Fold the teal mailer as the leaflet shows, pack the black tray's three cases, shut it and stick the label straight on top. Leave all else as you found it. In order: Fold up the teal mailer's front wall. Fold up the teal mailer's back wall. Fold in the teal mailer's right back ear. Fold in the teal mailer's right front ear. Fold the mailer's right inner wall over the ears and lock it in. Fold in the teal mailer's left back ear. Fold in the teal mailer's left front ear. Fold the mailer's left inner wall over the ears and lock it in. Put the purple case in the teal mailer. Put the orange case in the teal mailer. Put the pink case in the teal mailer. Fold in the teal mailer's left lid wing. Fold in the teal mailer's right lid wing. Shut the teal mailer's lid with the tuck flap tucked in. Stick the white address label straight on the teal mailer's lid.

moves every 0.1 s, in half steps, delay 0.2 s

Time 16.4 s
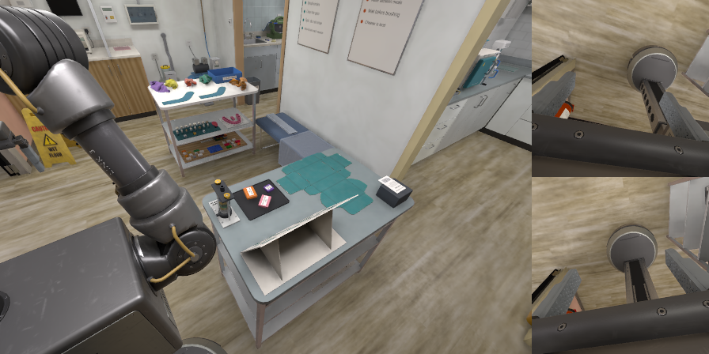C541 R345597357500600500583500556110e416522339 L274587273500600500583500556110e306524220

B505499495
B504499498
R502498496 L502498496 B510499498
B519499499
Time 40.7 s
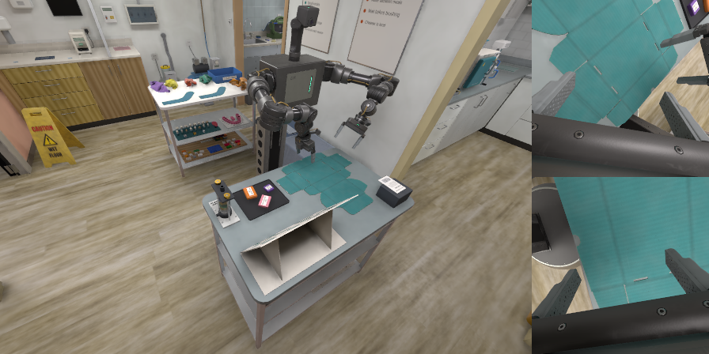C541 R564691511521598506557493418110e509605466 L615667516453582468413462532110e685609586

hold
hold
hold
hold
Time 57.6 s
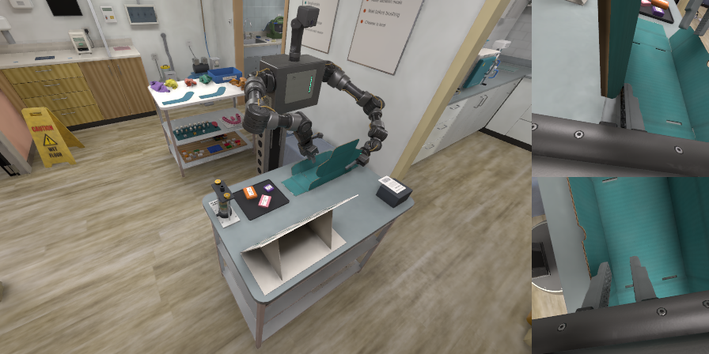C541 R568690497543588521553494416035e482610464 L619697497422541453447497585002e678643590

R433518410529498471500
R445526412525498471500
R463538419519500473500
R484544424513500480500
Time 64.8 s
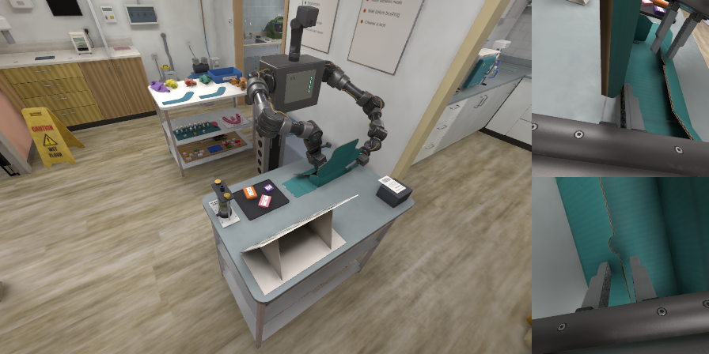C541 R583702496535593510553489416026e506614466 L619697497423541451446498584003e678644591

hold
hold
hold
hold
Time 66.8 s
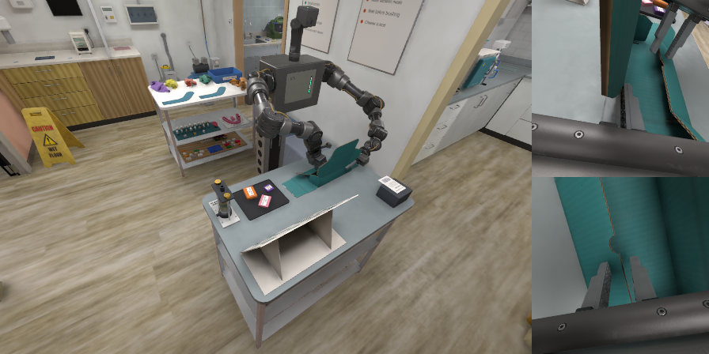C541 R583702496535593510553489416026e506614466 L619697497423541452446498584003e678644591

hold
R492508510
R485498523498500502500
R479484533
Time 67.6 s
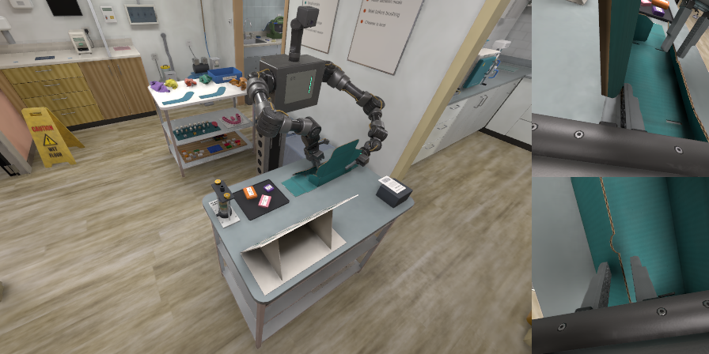C541 R579697502534594508553488416042e506611465 L619697496422541452447497585002e678644590

R484454513502500498500
R450470508510500494500
R410488503516498491500e368508488
R380502500522498489500e326522500
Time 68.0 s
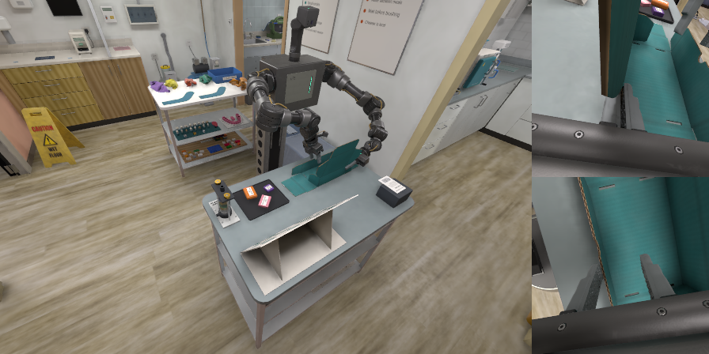C541 R575689505536593510553489416051e502606464 L619697497422541453447497585002e678644590

R374504500522498489500e320522516
R378506502522500489500e319522532
R386510506520498489500
R416530509514498492500
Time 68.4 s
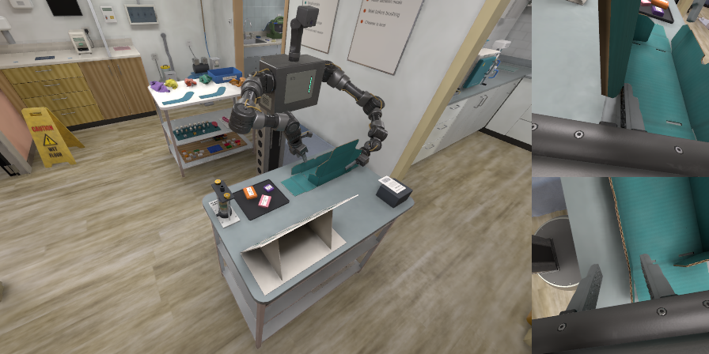C541 R555689505541589521553495415051e477609465 L619697496422541453447497585002e678643590

R450550508
R482564505502500500500
R500564496
R523548469
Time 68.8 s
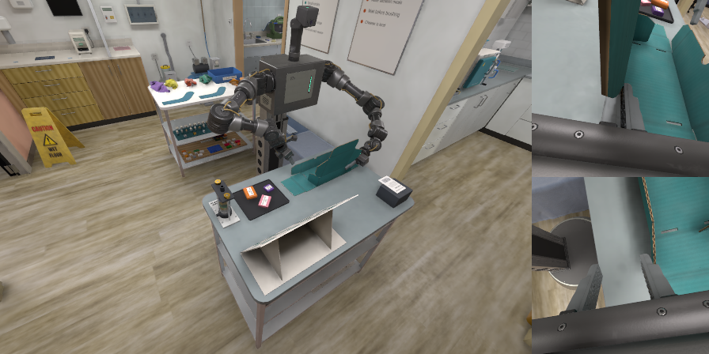C541 R540695506545585528553500415051e453614472 L619697497422541453447497585002e678643590

R542526439
R558510430e557494478
R564508446
R567506480
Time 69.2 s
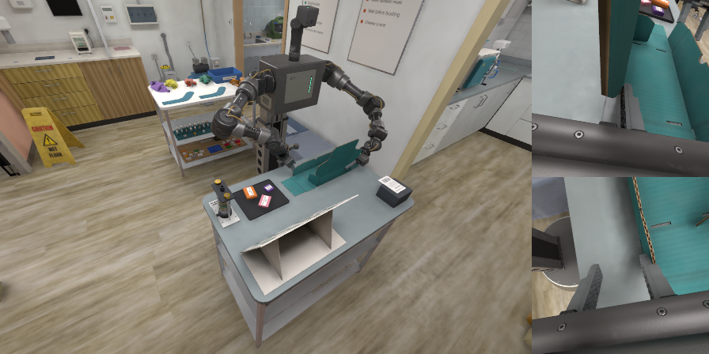C541 R546703497545585528553500415050e459619470 L619697497423541452446497584003e678643590

R570506512
R581508535
R592510545502496496467
R592510547
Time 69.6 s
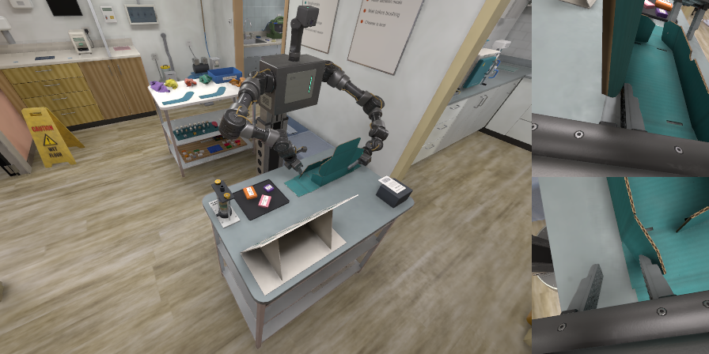C541 R554703495544586526552500414049e466618468 L624697497424540449445501583003e679644592

R502502498500500500507 L502502498500500500500
hold
hold
hold
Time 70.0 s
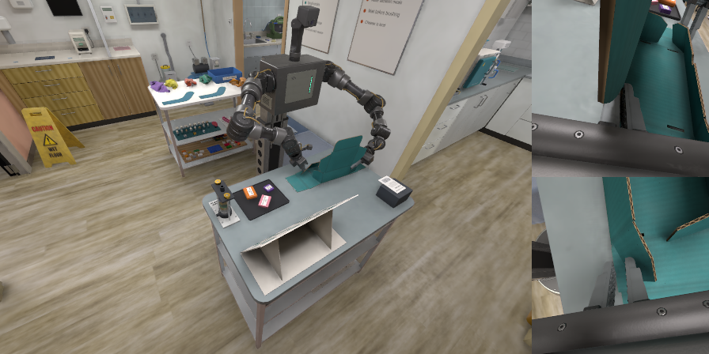C541 R557703496543587524549499413021e471619467 L627697497425542448443501582003e680642594

hold
hold
hold
hold
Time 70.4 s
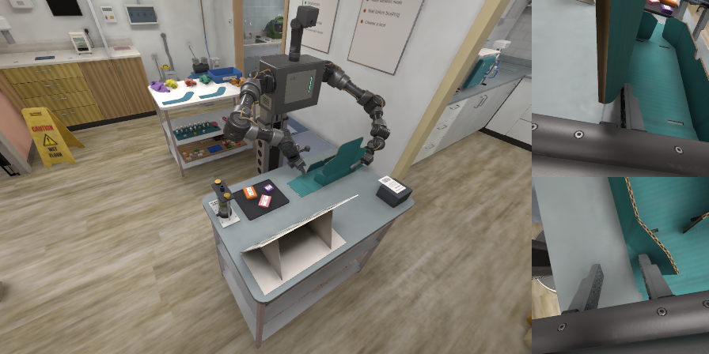C541 R557703497543587525550500414048e471620467 L627697497425542448444501583002e680643594

R504462498500496498497
R508428496500492498500 L496500498500500504500
R514418496500490500500e508444492 L498500498
R522436499498492502500e530448489 L500502500502502502500
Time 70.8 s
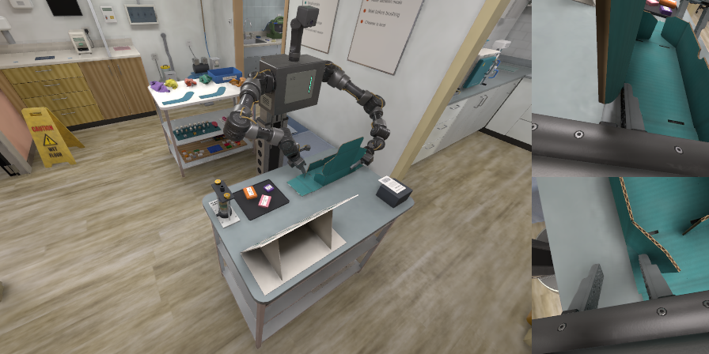C541 R558698496543586526552500415047e471617467 L626697497425540448443500582002e680643594

R552464510490494508500e584462485
R579484523482498515500e636472486 L500504498504500498500
R587496531479500517500e650476491
R569512528480502515500e630490502
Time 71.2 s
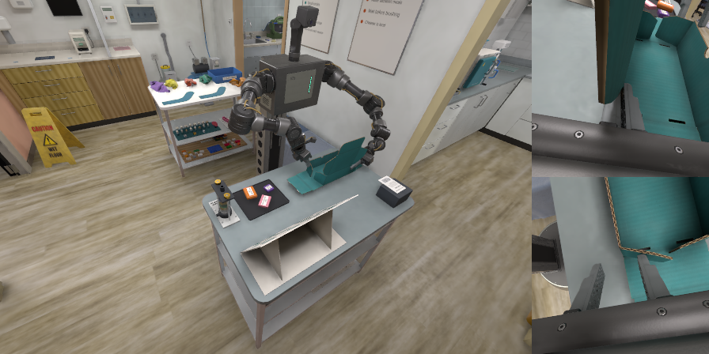C541 R563690497539589525555499417044e477610465 L626696497423539449444498583002e679643593

R537534519e576512506 L502500500498500502500
R510556512
R487546518500500500500
R477520529
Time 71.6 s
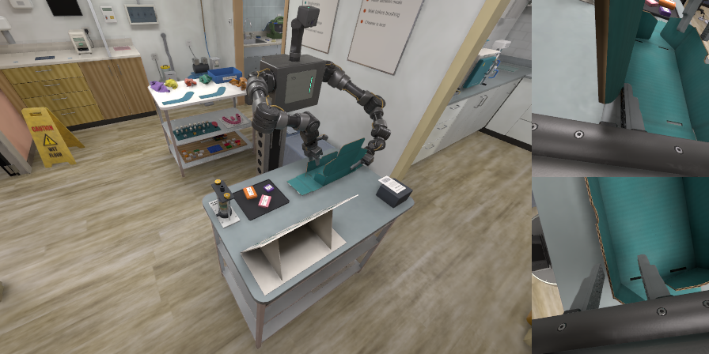C541 R575695502532594515555495417045e501610465 L627697497424541450444498583002e679643593

R473500541
R472500547
R473506543 L500500500
R475508535
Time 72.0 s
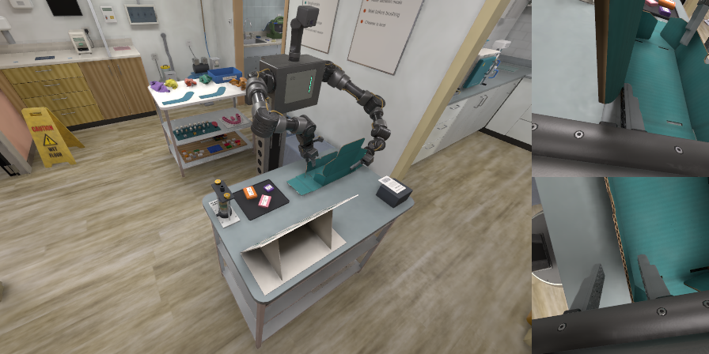C541 R570698509532594515555495417045e501613465 L626697497424541450444498583002e679643592

R485508521
R494504508
R510498486
R523492467
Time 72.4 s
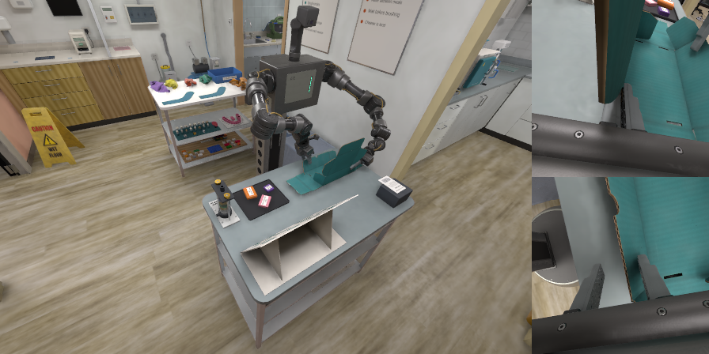C541 R567699513532594515555495417045e501615465 L626697497424541450444497583002e679642592

R534488449e506478500
R534490447
R525494461
hold
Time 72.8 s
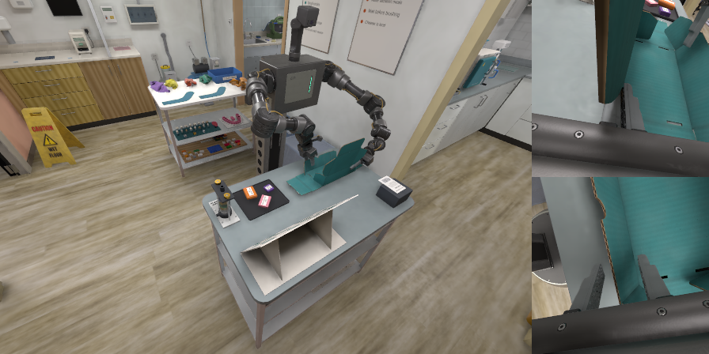C541 R572697506532594515555495417045e501612465 L626697497424541450444497583002e679643593

hold
hold
R502496490
R505494478498500500500
R513494466
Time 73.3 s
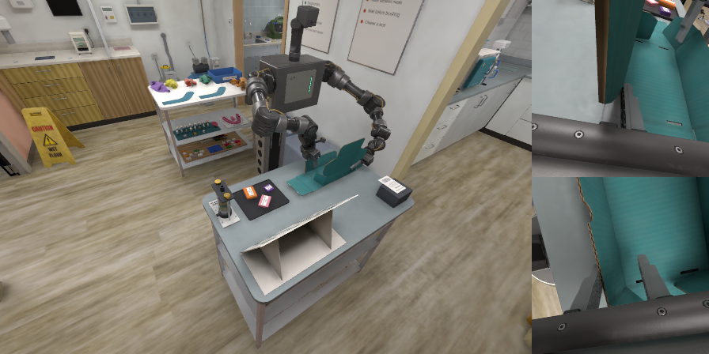C541 R574697504532594515555495417045e501612465 L626697497424541450444497583002e679643593

R519498463
R519498469
R513500480
R506498494
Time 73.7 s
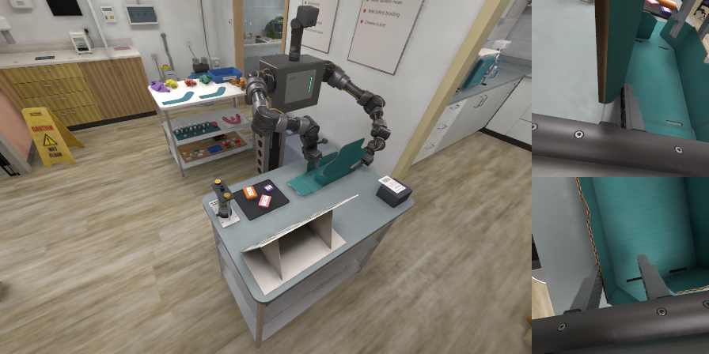C541 R576696498532594515555494417045e501611465 L626697497424542449443498582002e679643593

R496498510
R481494533
R470492547
R473494539
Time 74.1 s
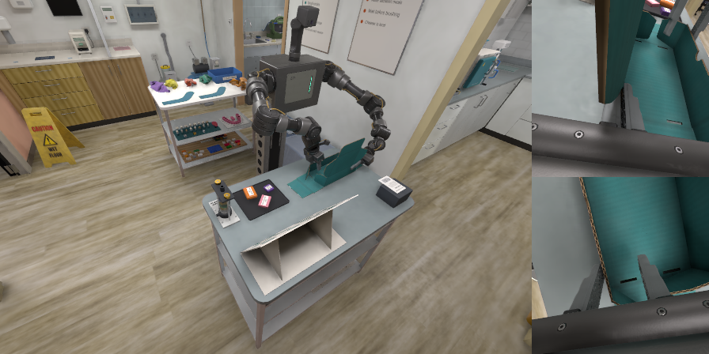C541 R577696497531594515555494417045e501611465 L626697497424541449444498583002e679643593

hold
R498500504
R500500500
hold
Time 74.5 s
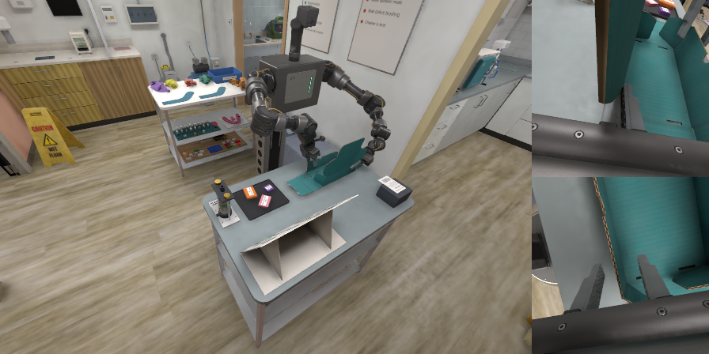C541 R573695503532594514555494417045e500611464 L626697497424541450444498583002e679643593

R498488502498500502500
R498466504496498504500e516460499
R484458499498498500506
R456472487508498494500
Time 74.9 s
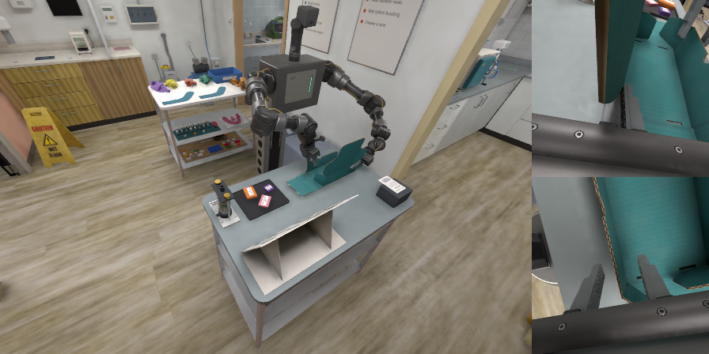C541 R572694503531594514555494417045e501608464 L626697497424541450444497583002e679643593

R425490472518500485500
R405498459523498479500
R413510463521498481500
R443528478514500488500
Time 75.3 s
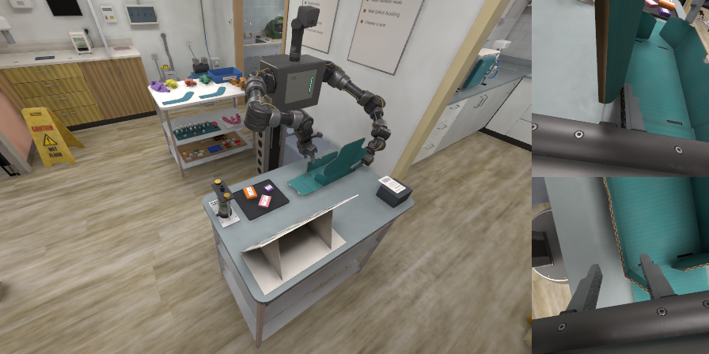C541 R563689500536591519556496417051e479608464 L627697497424541450444497583002e679643593

R478546493
R498562498e496534504
R516558489e522526497
R539542479
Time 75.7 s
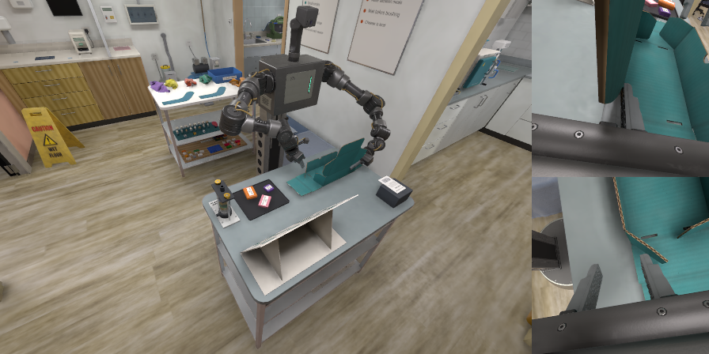C541 R553695496542586527556498417051e467615467 L626697497424541449444498583002e679643593

R557520482
R562508502
R555502518
R547502524
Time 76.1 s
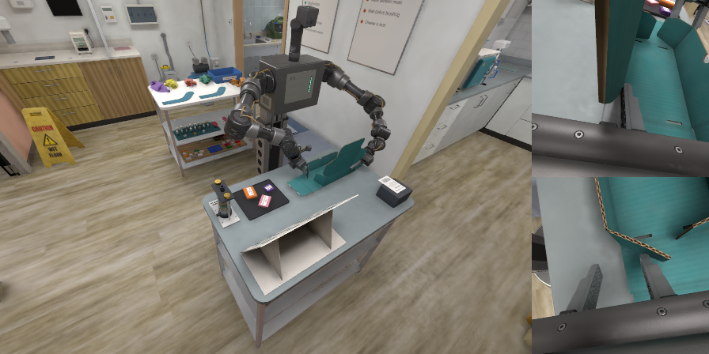C541 R559702493542586527556499417050e474618466 L626697496424542450444498583002e679643593

R535502517
R520502511
R502500506500500498508
R484500505502500498500
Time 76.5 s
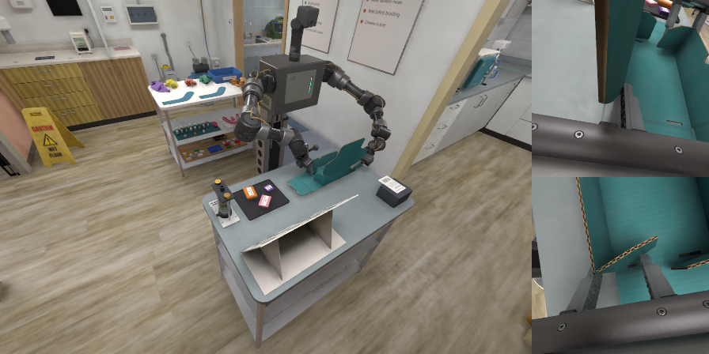C541 R569702497542587527556499417051e484620465 L626697497424541450444497583002e679643592

R468500499504500498500
R458500491504498498500
R453498478504500498500
R451498462
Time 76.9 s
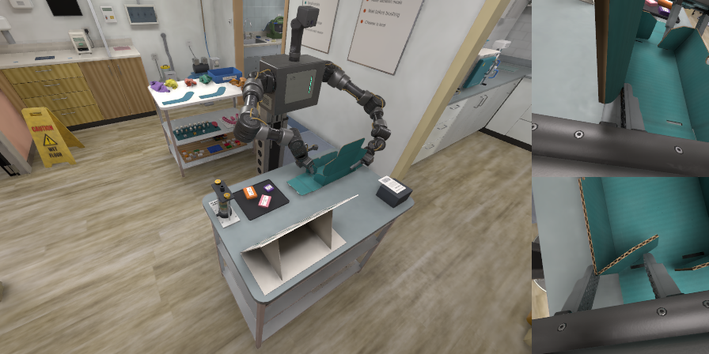C541 R566702497543586528556499417059e478620466 L626697497424541450444497583002e679643592

R450498440e448480508
R449496418
R449496404
R451496398
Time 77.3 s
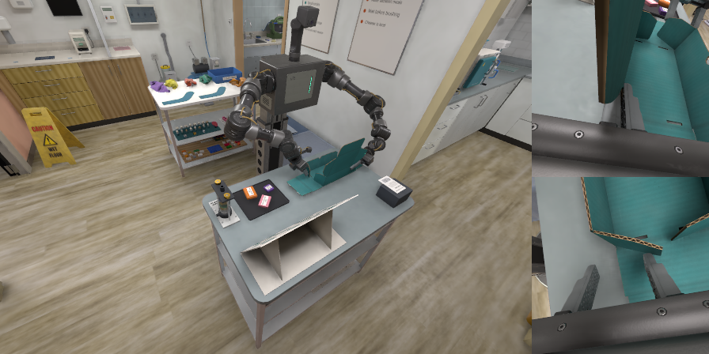C541 R556702489544585529556500417059e468617467 L626697497424541450444498583002e679643592

R453496399
R455494405
R459498423500500500500
R466508451
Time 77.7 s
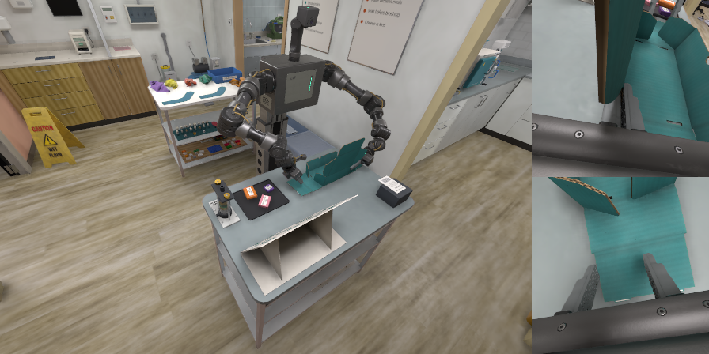C541 R547701470544585529556500417059e463614468 L626697497424541450444498583002e679642592

R473520479
R478530495
R486530500
R494518500
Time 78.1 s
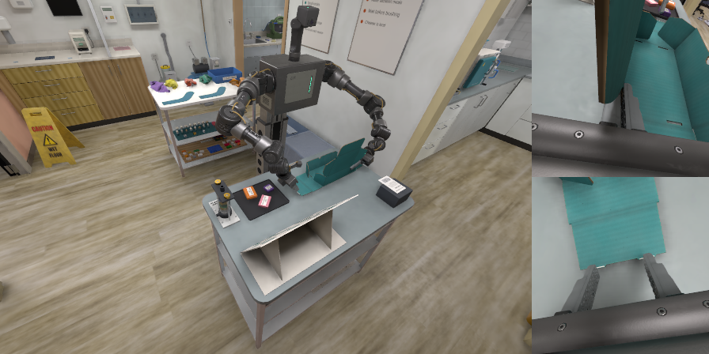C541 R541703461544585530556500417059e461615469 L626697497424541450444497583002e679642592

hold
hold
hold
R505480520496500500492e488482502
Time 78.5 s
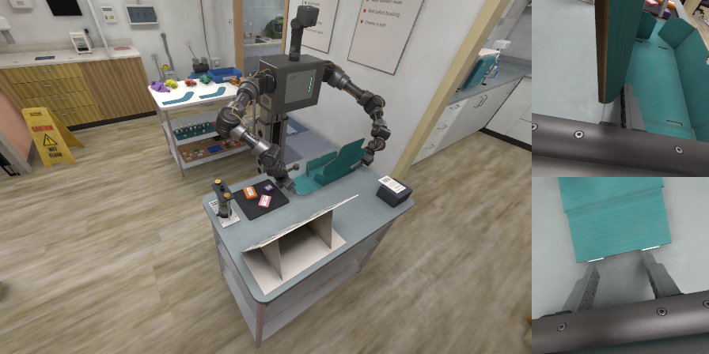C541 R539706461544585529556500417059e461616469 L626697497424541450444498583002e679642592

R511462542492500502500
R524464571
R537482591
R551498602
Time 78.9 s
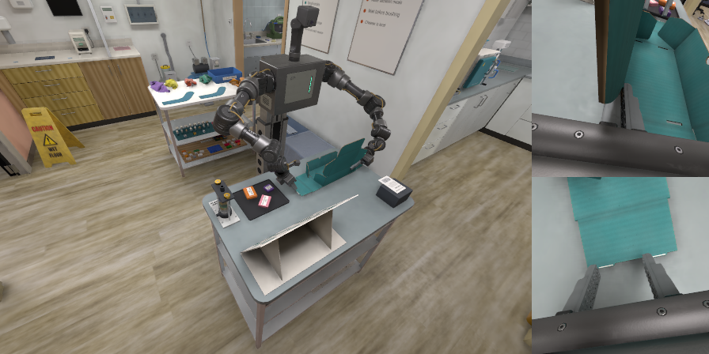C541 R541702466543586527556498417051e460614469 L626697497424541450444497583002e679642592

R561502602
R571502592e562516484
R579502577
R586504561
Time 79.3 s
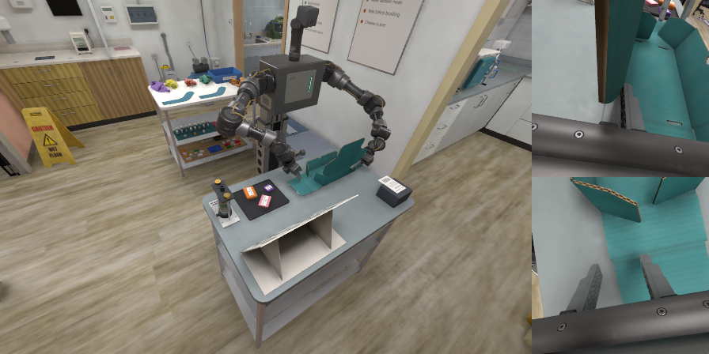C541 R550701485543586526556497417051e462616469 L626697497424541450444497583002e679643593

R586508549
R577508540
R565506534500500500466
R549504530
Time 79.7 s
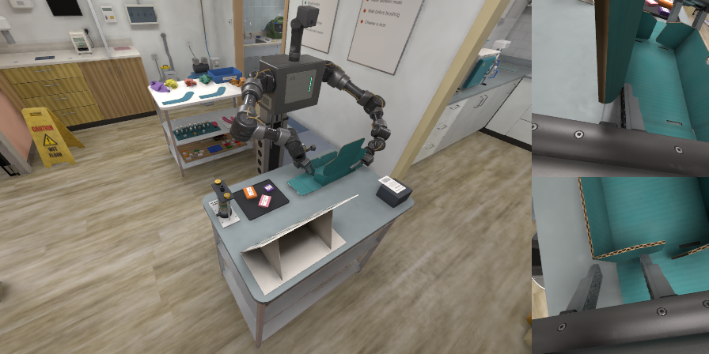C541 R568702497543586526556498417051e482620465 L626697497424541450444497583002e679643592

R535502525e540502499
R521500517
R512500512
R508498508500500498500
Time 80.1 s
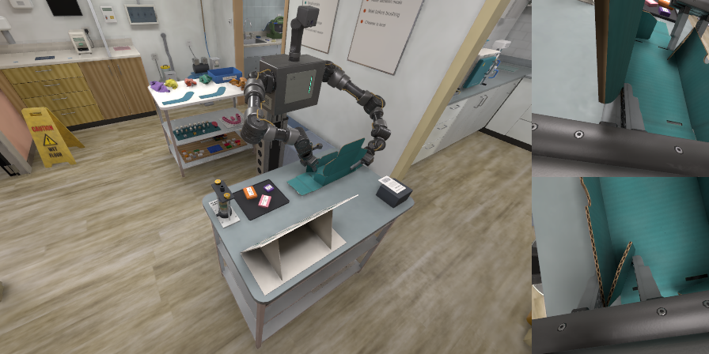C541 R575703502543587526556498417025e489621465 L626697497424541450444498583002e679643592

R506498506500500498497
R506498504
R502498500500500498538
R478498487502500498500
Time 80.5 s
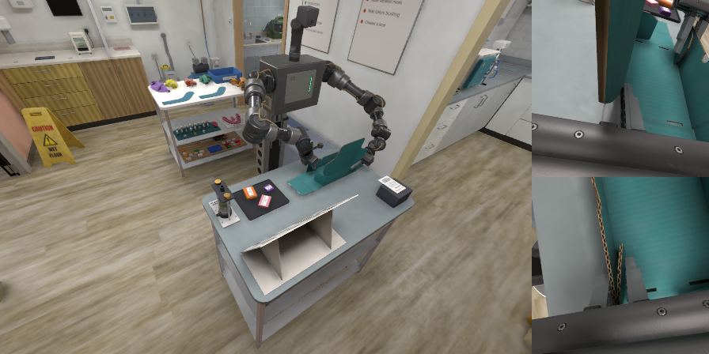C541 R576703503543587526556498417015e492621465 L627697497424541450444498583002e679642593

R451496472504500498500
R423498458506500498500
R414496447506500498521
R416496431e408478511
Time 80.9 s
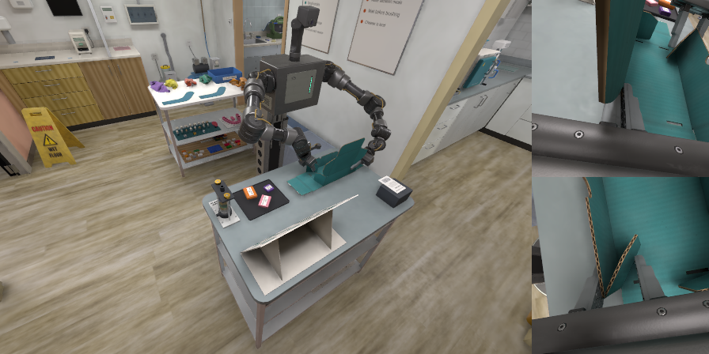C541 R569702499544586528556499417051e482621466 L626697497424541450444498583002e679642592

R425494414e426472510
R433494400e442474510
R440494390e458476507
R446496388
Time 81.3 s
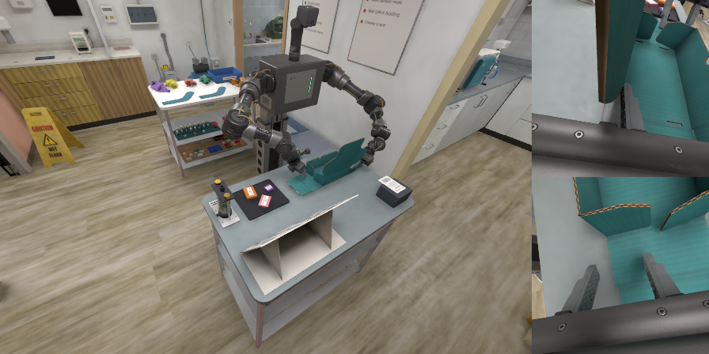C541 R554702484544585529556500417058e466616468 L626697497424541450444498583002e679643592

R451498394
R457502419
R466508449
R471522477
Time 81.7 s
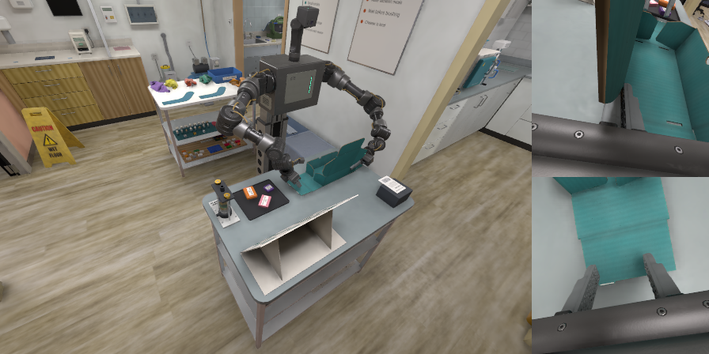C541 R544701464544585530556500417058e462613468 L626697497424541450444497583002e679643593

R478532495
R486528500
hold
hold
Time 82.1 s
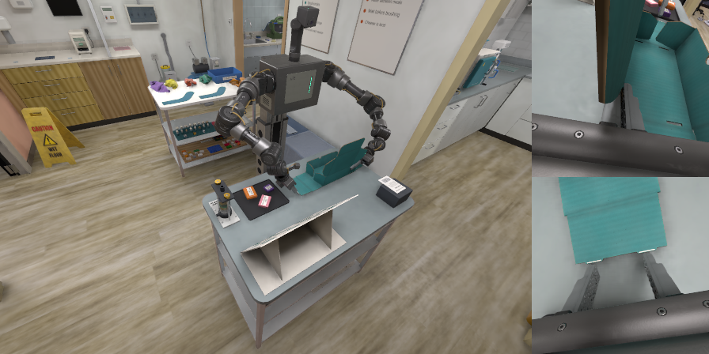C541 R539706461544585530556500417058e461616469 L626697497424541450444498583002e679643593

hold
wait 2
R502506502 L500502500496500502500
R502510504 L502502502496500504500
R502514506 L502504502494500506500
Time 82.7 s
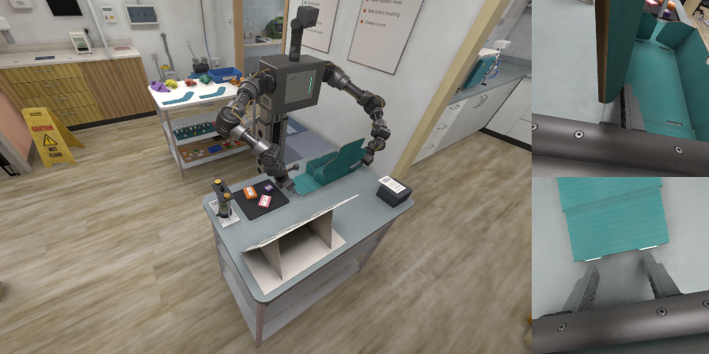C541 R539706461544585529556500417058e461616469 L626697497424541450444498583002e679643593

R504512506500502500500 L504506502494500508500
R506510506
R510504508
R516500509
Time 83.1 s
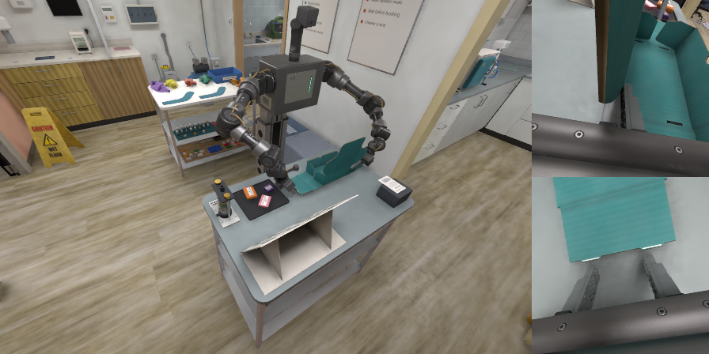C541 R540708462544585529555500417058e462617469 L626696497423539449444498583002e679643593

R524496513
R527488515496496500500
R527476515492490498500
R529458517484480497500e506468496
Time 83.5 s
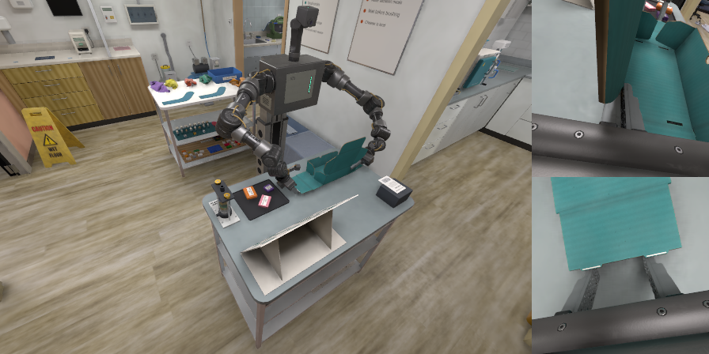C541 R542708464544585528555500416058e463617469 L627696497423539449444498583002e679643593

R531446519478470495500 L490506496494498504500
R531444519472466495500 L490504496494498502500
R531448519472466497500 L488506496494498500500
R529452515472468497500 L490506496496500498500
